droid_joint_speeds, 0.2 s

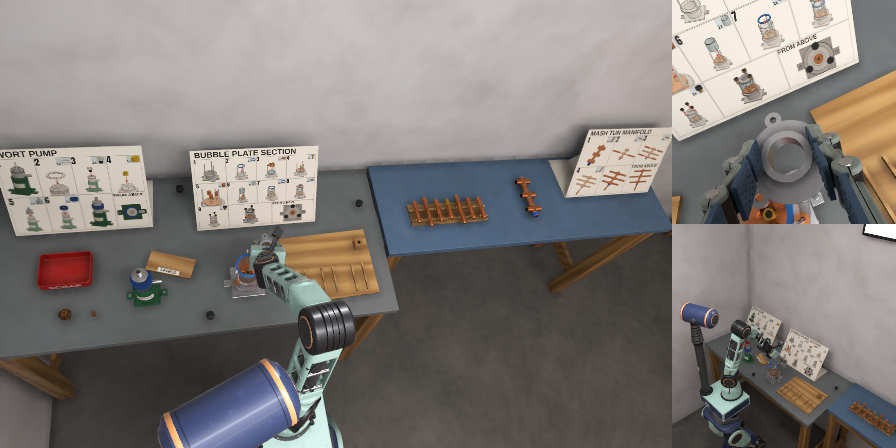R joints 48 10 55 137 81 -18 108, 513 -12 209, 63 -12 -77, -19 -98 0, 45. Torso joints 354. Base. Camera -142 161 1598, 44 -25 -86, -20 -96 18

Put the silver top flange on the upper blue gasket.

[-0.21, -0.13, 0.12, 0.04, 0.40, -0.12, -0.07, 0.74, 0.000, 0.000, 0.000, 0.00]
